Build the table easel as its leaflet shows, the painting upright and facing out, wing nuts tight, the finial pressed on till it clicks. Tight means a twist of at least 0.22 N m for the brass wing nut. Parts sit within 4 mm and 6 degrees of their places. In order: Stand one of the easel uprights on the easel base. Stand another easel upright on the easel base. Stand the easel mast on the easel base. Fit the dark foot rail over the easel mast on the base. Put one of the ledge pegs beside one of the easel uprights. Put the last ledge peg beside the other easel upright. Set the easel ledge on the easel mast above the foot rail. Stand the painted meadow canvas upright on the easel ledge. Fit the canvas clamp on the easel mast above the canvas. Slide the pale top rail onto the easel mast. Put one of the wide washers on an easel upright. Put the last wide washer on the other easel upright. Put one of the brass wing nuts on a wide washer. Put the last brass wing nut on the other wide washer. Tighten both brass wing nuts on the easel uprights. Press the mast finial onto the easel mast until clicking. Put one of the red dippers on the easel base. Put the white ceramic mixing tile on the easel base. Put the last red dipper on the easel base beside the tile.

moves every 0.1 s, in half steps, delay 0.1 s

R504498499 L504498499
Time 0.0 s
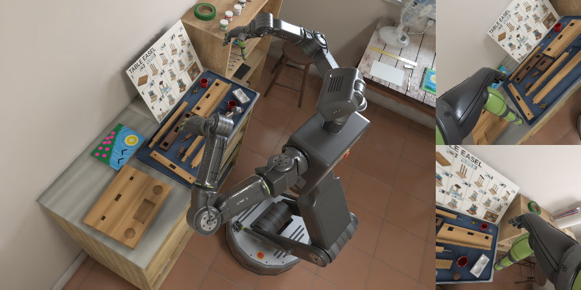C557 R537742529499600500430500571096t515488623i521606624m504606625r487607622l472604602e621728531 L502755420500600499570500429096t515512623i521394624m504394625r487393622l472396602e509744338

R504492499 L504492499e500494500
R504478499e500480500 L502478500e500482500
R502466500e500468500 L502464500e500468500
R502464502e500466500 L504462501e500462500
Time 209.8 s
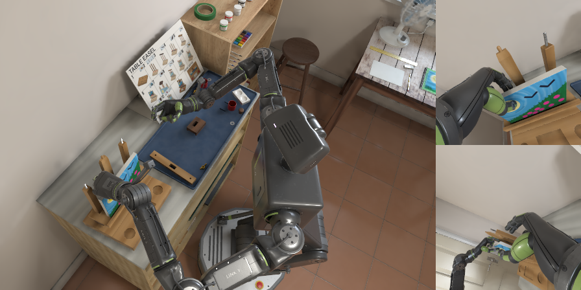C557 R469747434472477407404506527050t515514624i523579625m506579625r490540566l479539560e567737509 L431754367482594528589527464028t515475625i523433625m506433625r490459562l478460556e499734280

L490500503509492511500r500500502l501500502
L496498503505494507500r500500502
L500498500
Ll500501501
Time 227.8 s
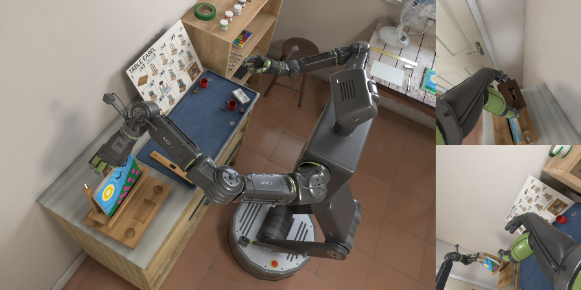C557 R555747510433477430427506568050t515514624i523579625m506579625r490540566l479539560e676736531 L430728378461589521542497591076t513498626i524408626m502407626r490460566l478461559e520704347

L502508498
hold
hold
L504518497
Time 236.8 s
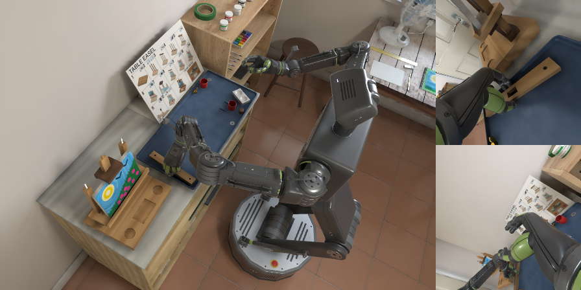C557 R555747510433477430427506568050t515514624i523579625m506579625r490540566l479539560e676736531 L479814418512599492556500583029t516473625i523430626m504429626r490460566l479461559e513736377

Lm499509497
hold
hold
hold
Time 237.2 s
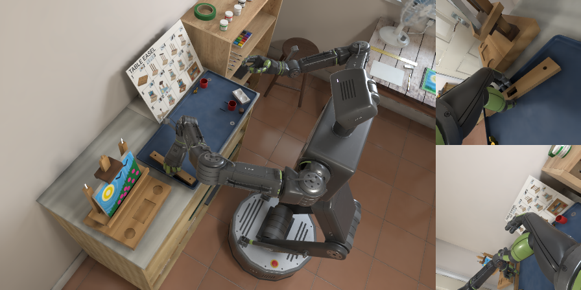C557 R555747510433477430427506568050t515514624i523579625m506579625r490540566l479539560e676736531 L479814418512599492556500583027t515472626i523430625m503430626r490460566l479461559e513736377

hold
L501486496
L501472496
L500460498
L500454498e500470500
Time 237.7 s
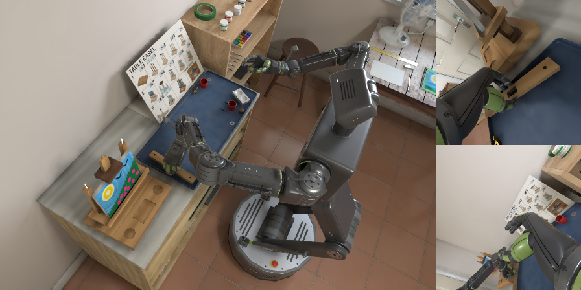C557 R555747510433477430427506568050t515514624i523579625m506579625r490540566l479539560e676736531 L479809418512599492556500583027t516472626i523430625m503430626r490460566l479461559e513734376

L500458498
L502470500
L502486498
hold
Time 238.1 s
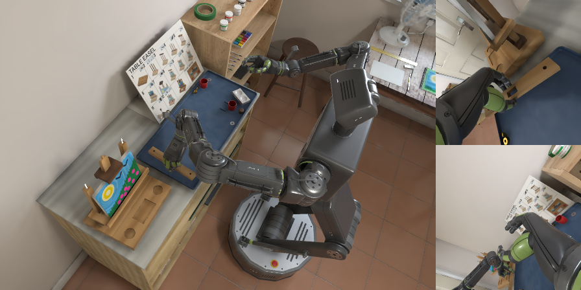C557 R555747510433477430427506568050t515514624i523579625m506579625r490540566l479539560e676736531 L479803418512599492556500583027t516472626i523430625m503430626r490460566l479461559e513729375

hold
hold
L500476488500508500500
L499452478500518500500
L496436468502524500500
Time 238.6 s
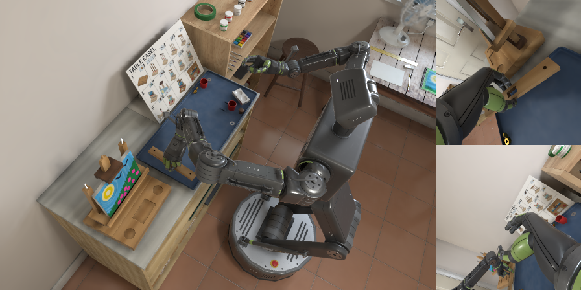C557 R555747510433477430427506568050t515514624i523579625m506579625r490540566l479539560e676736531 L479799416511599491560500580027t516472626i523430625m503430626r490460566l479461559e513726371

L495426462502528500500
L495418460502532500500
L495416462500534498500e512450436
L495416462500532498500e516452437
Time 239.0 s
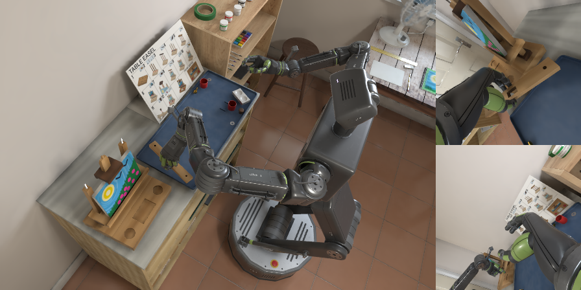C557 R555747510433477430427506568050t515514624i523579625m506579625r490540566l479539560e676736531 L478783409509599490576499565027t516472626i523430625m503430626r490460566l479461559e514716357

L497416460500532500500e519460433
L495414460502532500500e521468433
L495416460502532498500e522474437
L495414460500532498500e524476438
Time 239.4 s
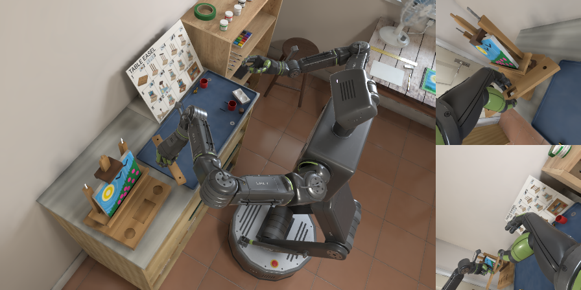C557 R555747510433477430427506568050t515514624i523579625m506579625r490540566l479539560e676736531 L476764400507599489590498544027t516472626i523430625m503430626r490460566l479461559e519708342

L495416460500532500500e527482442
L495416460500532500500e527488444
L497414460500534500500e526490450
L497416462502532500500e525490456
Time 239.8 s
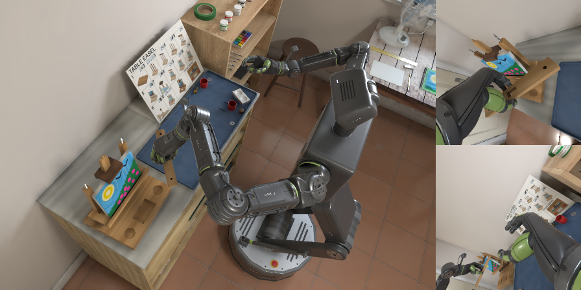C557 R555747510433477430427506568050t515514624i523579625m506579625r490540566l479539560e676736531 L475746392505599488598498520027t516472626i523430625m503430626r490460566l479461559e525705330

L495422464502530498500e523492463
L496430468500526498500
L498442472500522500500
L500460482500516500500
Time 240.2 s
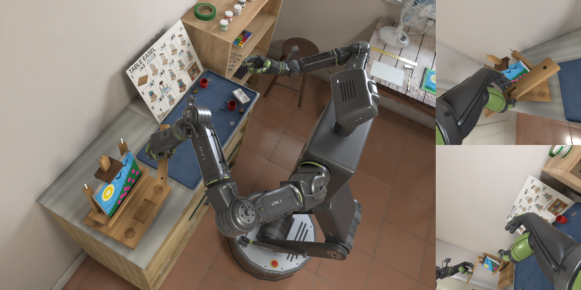C557 R555747510433477430427506568050t515514624i523579625m506579625r490540566l479539560e676736531 L474730384503599488600497498027t516472626i523430625m503430626r490460566l479461559e530703323

L500474488500510500500
L501484492
hold
hold
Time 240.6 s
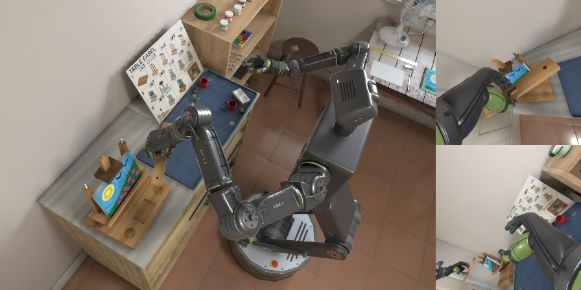C557 R555747510433477430427506568050t515514624i523579625m506579625r490540566l479539560e676736531 L474725382502599488600497491027t516472626i523430625m503430626r490460566l479461559e530703322

L502498500
B501501500
B506507499
B516518498
B526529496
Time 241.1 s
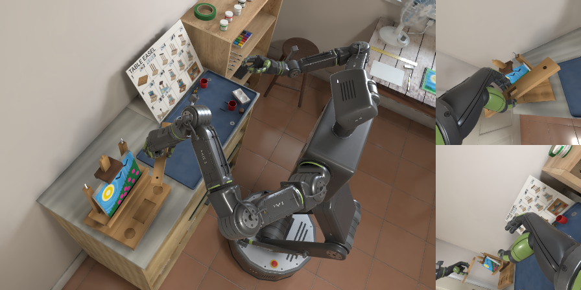C557 R554747509433476430427505568050t515514624i523579625m506579625r490540566l479539560e672736529 L473724382502599487600497491027t516472626i523430625m503430626r490460566l479461559e526703321

B532535496
B532535496
B526529497
B516518498
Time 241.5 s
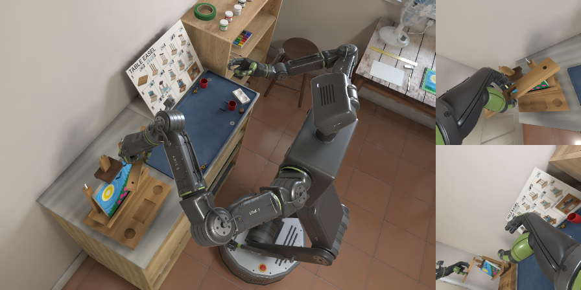C557 R534747502432477431428506569050t515514624i523579625m506579625r490540566l479539560e655736522 L450727376503599488599496490027t516472626i523430625m503430626r490460566l479461559e506703316

hold
hold
hold
hold
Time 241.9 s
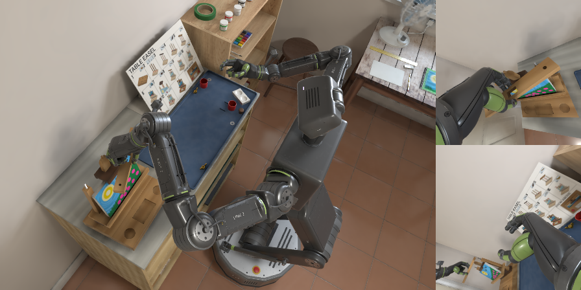C557 R534746502432476431428505569050t515514624i523579625m506579625r490540566l479539560e654736521 L450724376501599488599497490027t516472626i523430625m503430626r490460566l479461559e504703315

hold
hold
hold
hold
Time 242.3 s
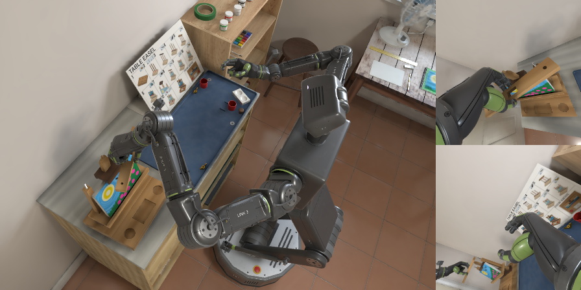C557 R531747502432477431428506569050t515514624i523579625m506579625r490540566l479539560e653736522 L448726376502599488599496490027t516472626i523430625m503430626r490460566l479461559e504703315

hold
hold
L480488499500510500500
L457478498500520500500
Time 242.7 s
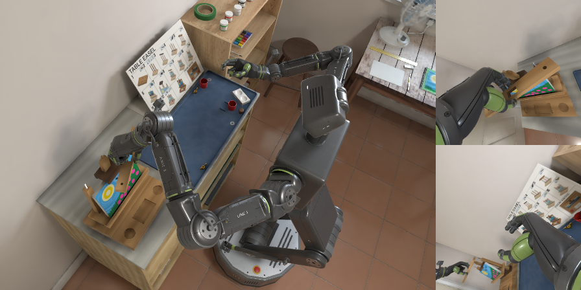C557 R532747502432477431428506569050t515514624i523579625m506579625r490540566l479539560e653736522 L448725376502599488599497489027t516472626i523430625m503430626r490460566l479461559e504703316

L441470500500528500500
L434464501502532500500
L434466501502532500500
L441474500500530500500
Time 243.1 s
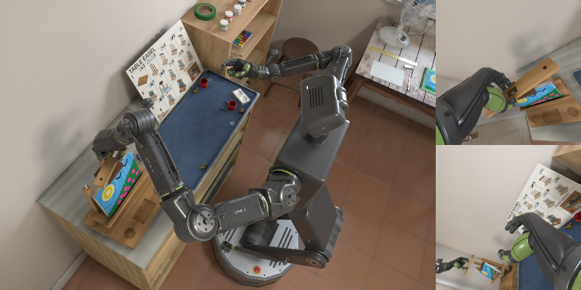C557 R532747502432477431428506569050t515514624i523579625m506579625r490540566l479539560e653736522 L434719376500599488595496468027t516472626i523430625m503430626r490460566l479461559e501702322

L462496499500520500500
L482516500500510502500
L494522499500504502500
L501518496
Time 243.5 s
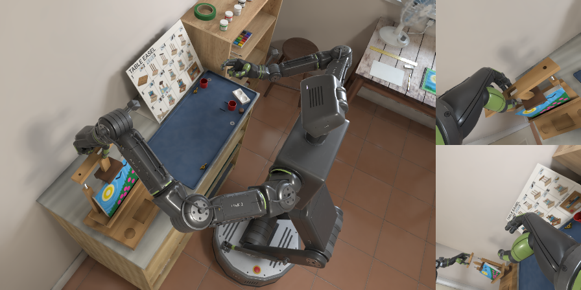C557 R532747502432477431428506569050t515514624i523579625m506579625r490540566l479539560e653736522 L426719376498599488589496455027t516472626i523430625m503430626r490460566l479461559e499703325

L504508497
hold
hold
hold
hold
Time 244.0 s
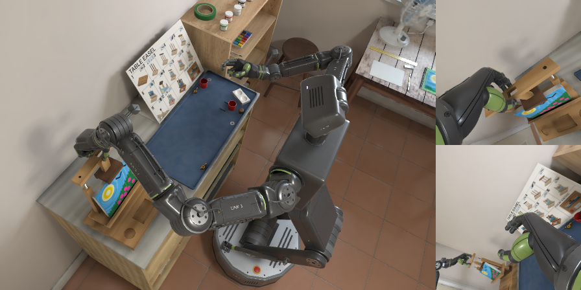C557 R532747502432477431428506569050t515514624i523579625m506579625r490540566l479539560e653736522 L426721376498599488589496455027t516472626i523430625m503430626r490460566l479461559e499704324

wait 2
L504506497502500500500
L506514497502502500500e503504490
L504518497502502500500e503504490
L502516500
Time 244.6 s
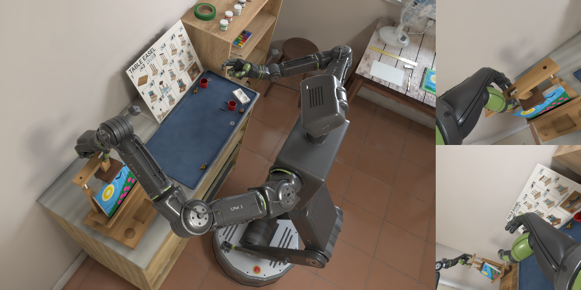C557 R532747502432477431428506569050t515514624i523579625m506579625r490540566l479539560e653736522 L427724376498599489589496455027t516472626i523430625m503430626r490460566l479461559e499705322

L504518499
L502516498
L502508498
hold
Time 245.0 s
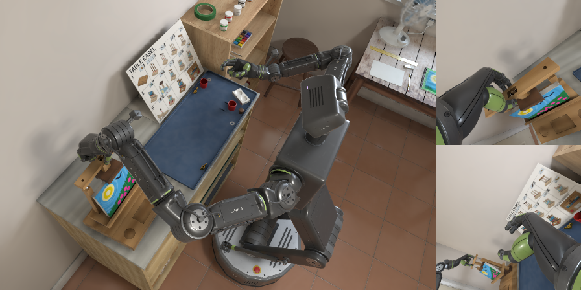C557 R532747502432477431428506569050t515514624i523579625m506579625r490540566l479539560e653736522 L427728376498599490589497455027t516472626i523430625m503430626r490460566l479461559e499707320

hold
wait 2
L502502500
L502508500
L502512500
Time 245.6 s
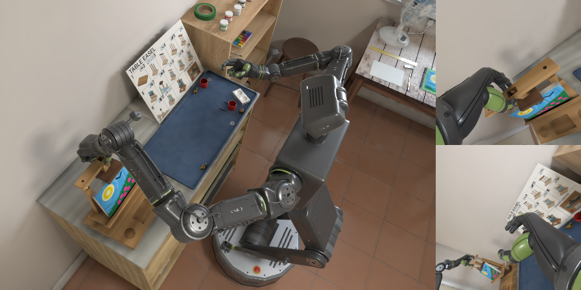C557 R532747502432477431428506569050t515514624i523579625m506579625r490540566l479539560e653736522 L427729376498599490589497455027t516472626i523430625m503430626r490460566l479461559e499707320

L502512500
hold
hold
hold
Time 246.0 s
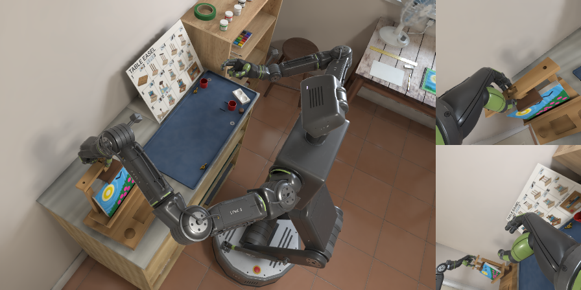C557 R532747502432477431428506569050t515514624i523579625m506579625r490540566l479539560e653736522 L427731376498599489589497455027t516472626i523430625m503430626r490460566l479461559e499708320

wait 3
L504496499
hold
hold
L502498500
hold
hold
L502504500
L502516500
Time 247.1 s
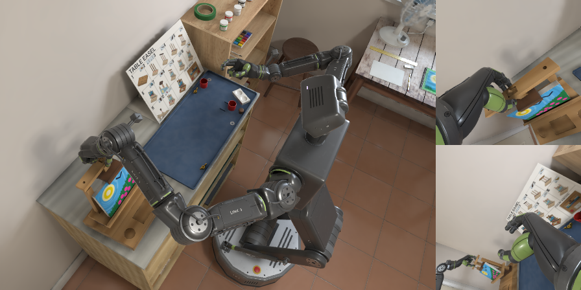C557 R532747502432477431428506569050t515514624i523579625m506579625r490540566l479539560e653736522 L427731376498599490589497455027t516472626i523430625m503430626r490460566l479461559e499708320

L502524498
L504524497
L504514497
L502504500
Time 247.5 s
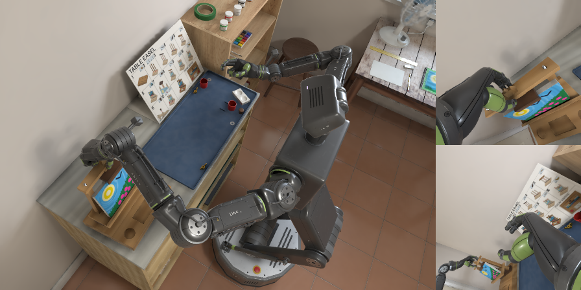C557 R532747502432477431428506569050t515514624i523579625m506579625r490540566l479539560e653736522 L427736376498599489589497455027t516472626i523430625m503430626r490460566l479461559e499711318

hold
hold
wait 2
Lt500490498i500504499m500504499
Lt500499500i500501500m500501500
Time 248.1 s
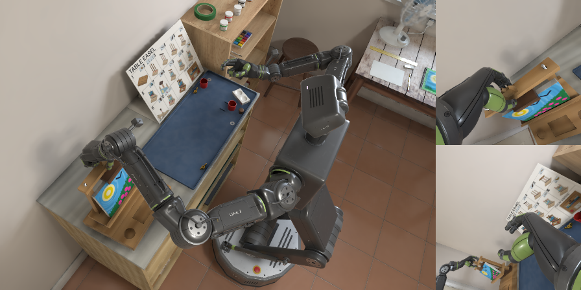C557 R532747502432477431428506569050t515514624i523579625m506579625r490540566l479539560e653736522 L427737376498599489589497455028t516473626i523429625m503430626r490460566l479461559e499711318

Lt500502500i500498500m500498500
Lt500504500i500496500m500496500
Lt500512499i500491500m500491500
Lm502492500
Lt500506499i501498500m503498500
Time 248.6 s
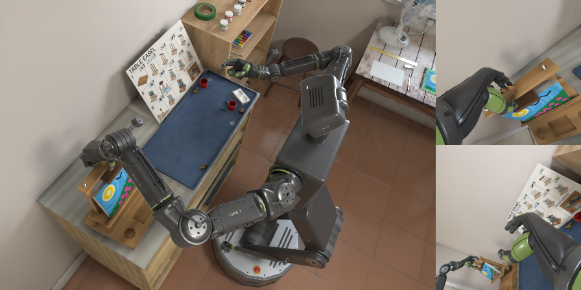C557 R532747502432477431428506569050t515514624i523579625m506579625r490540566l479539560e653736522 L427737376498599489589497455047t516483625i523421626m503422626r490460566l479461559e499711318

Lt499500499i501502500
L502494498
L502484500
L502470502m501501500
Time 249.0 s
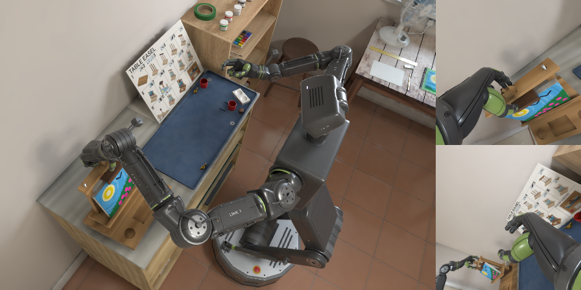C557 R532747502432477431428506569050t515514624i523579625m506579625r490540566l479539560e653736522 L427735376499599490589497455045t515483624i524423626m506423626r490460566l479461559e499710319

L503456504
L504454503
L504460503
L502474502e502482512
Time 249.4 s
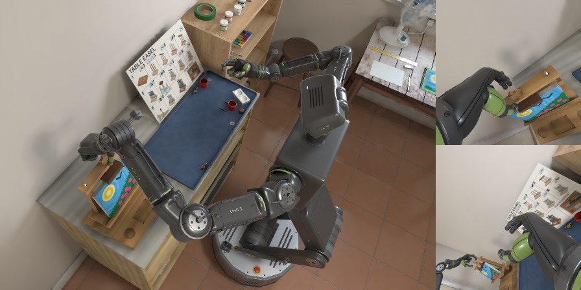C557 R532747502432477431428506569050t515514624i523579625m506579625r490540566l479539560e653736522 L427727377499599490589497455045t515483624i524423626m506424626r490460566l479461559e499707322

L502488500
hold
hold
hold
hold
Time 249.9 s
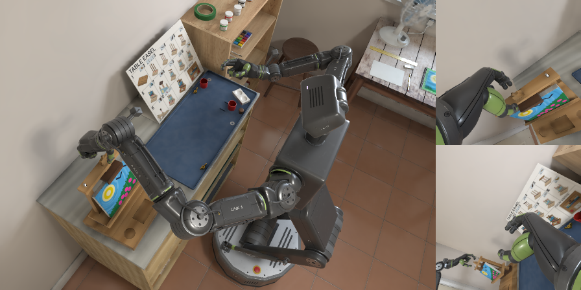C557 R532747502432477431428506569050t515514624i523579625m506579625r490540566l479539560e653736522 L427726377498599490589497455045t515483624i524423626m506424626r490460566l479461559e499705322

hold
Lt500502501i499497501m500503498
Lt500511501i497488501m499517489
Lt500521500i495478500m499528472
Lt500524498i494477497m500525461
Lt500518498i494485497m501514464
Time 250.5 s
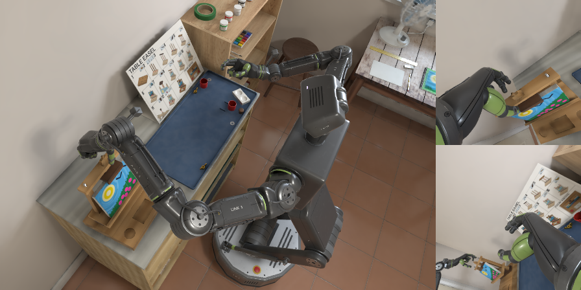C557 R532747502432477431428506569050t515514624i523579625m506579625r490540566l479539560e653736522 L427726377498599490589497455057t515499625i520405627m505448604r490460566l479461559e499705322

Lm501505482
Lm500502493
Lm500500496
hold
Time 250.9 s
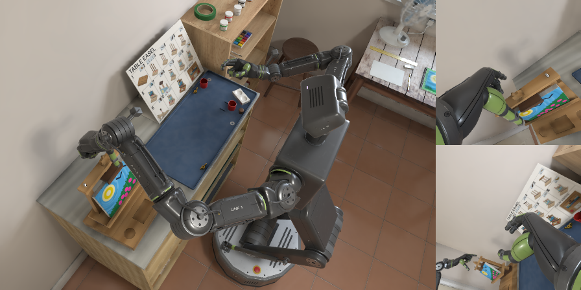C557 R532747502432477431428506569050t515514624i523579625m506579625r490540566l479539560e653736522 L427726377498599490589497455071t515512623i515395624m506457577r490460566l479461559e499705322

hold
hold
hold
L517504522500508498500t500488502i500512502
L532510546499516496500t500485501i500516500
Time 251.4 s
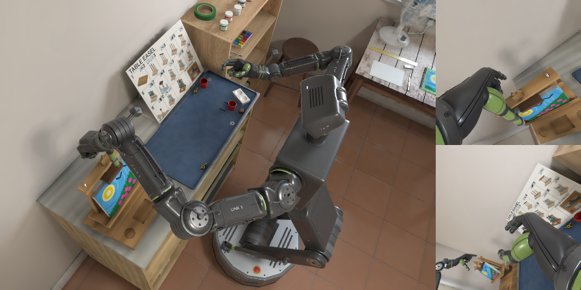C557 R532747502432477431428506569050t515514624i523579625m506579625r490540566l479539560e653736522 L428726378499599490589496454071t515511623i515395624m506457575r490460566l479461559e499706323

L545516565499522496500t500487501i500514497
L552520574499526496500i500511487
L559526577501528496500i501512484e492500517
L562530575501530494500t500500497i501510487e494500515
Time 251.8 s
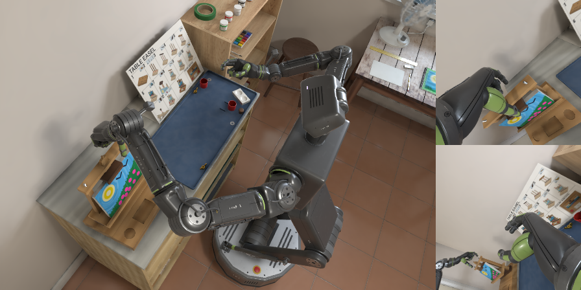C557 R532747502432477431428506569050t515514624i523579625m506579625r490540566l479539560e653736522 L437730393500599489579494439044t515495626i515417617m506457575r490460566l479461559e497706326

L566530574501530496500t501495493i502510495
L568534572501528496500t501490485i500503499
L567538568501528496500t501490484i501504500
L569538568503530496500t500491489i500502500
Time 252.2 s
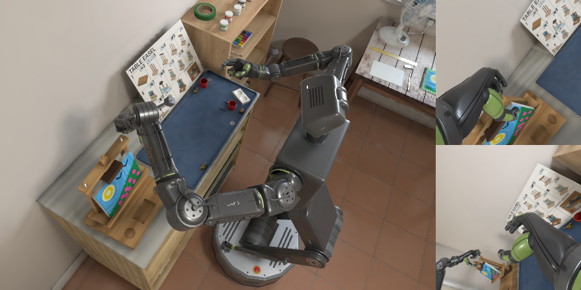C557 R532747502432477431428506569050t515514624i523579625m506579625r490540566l479539560e653736522 L451738410500599490563492423030t516487614i516427608m506457575r490460566l479461559e495708330

L571540563503528496500t500491495e491508523
L571542561503528496500t500496500i501507498m500500499r500500499e491506525
L572544559501528496500t500499500i500500499r500500499
L570546557501528496500t501498499i500499500r500499500
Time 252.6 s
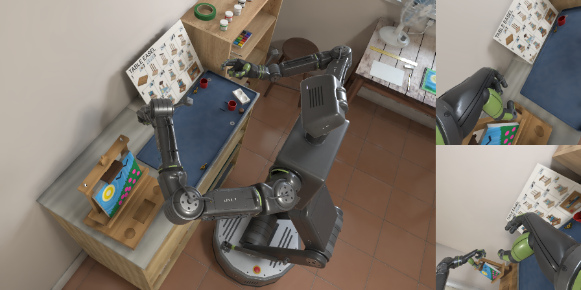C557 R532747502432477431428506569050t515514624i523579625m506579625r490540566l479539560e653736522 L466747425501600491544491411019t516479607i517432607m506457574r490460566l479461559e493710336

L572550557504528497500t501495498i501504499m500500499r500500499l500500499
L572550555504526497500t501498500i500499501m500500501r500500501l500500501
L574550553504526497500m500500501l500500501e490516544
L573550551504526497500e492514545
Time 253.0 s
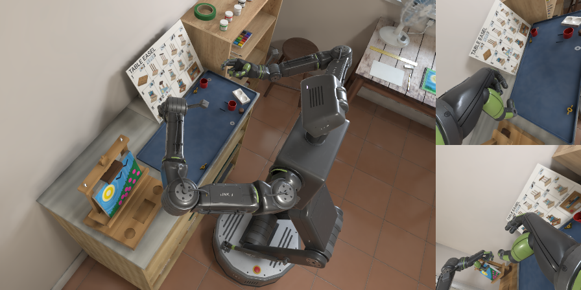C557 R532747502432477431428506569050t515514624i523579625m506579625r490540566l479539560e653736522 L482759439501600492525492403017t517476606i517432607m506457574r490460566l479461559e490714345

L573552551504526497500e492518547
L573554551504526497500r500500499
L571554549504526497500
L573554547504526497500
